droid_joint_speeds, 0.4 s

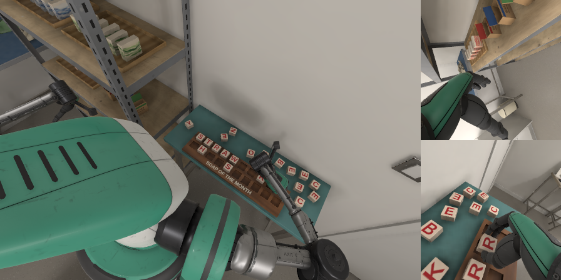R joints 25 74 -38 127 40 -113 151, 359 -395 66, 21 -4 -98, -27 -96 -1, 31, tips 14 21 124, 24 67 126, 6 68 125, -10 43 56, -22 42 51. L joints 72 116 -68 135 54 -89 23, 266 546 220, -43 57 -70, -90 -35 27, 96, tips 15 12 123, 21 -106 124, 4 -106 125, -13 -107 122, -28 -104 102. Torso joints 308. Base. Camera -17 -186 879, 50 14 -85, 35 -94 5

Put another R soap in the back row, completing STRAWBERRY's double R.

[-0.03, -0.02, -0.03, -0.03, -0.04, 0.04, 0.01, 0.83, 0.000, 0.000, 0.000, 0.000, 0.000, 0.000, 0.000, 0.000, 0.000, 0.000, 0.000, 0.000, 0.000, 0.000, 0.000, 0.00, 0.00, 0.00, 0.00, 0.00, 0.00, 0.00, 0.00, 0.000, 0.000, 0.000, 0.000, 0.000, 0.000, 0.000, 0.000, 0.000, 0.000, 0.000, 0.000, 0.000, 0.000, 0.000, 0.000, 0.000, 0.000, 0.000]
